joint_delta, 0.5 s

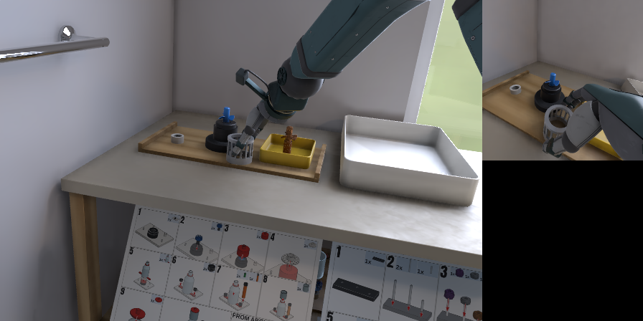R joints 30 33 96 5 44, 661 -307 48, 44 23 -87, 45 -89 0, 69, tips 15 5 124, 21 88 125, 4 89 125. Torso joints 470. Base. Camera 137 364 334, 57 -74 -36, -77 -64 8

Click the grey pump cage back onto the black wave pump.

R500503500498500479t500512500i500488500m500488500
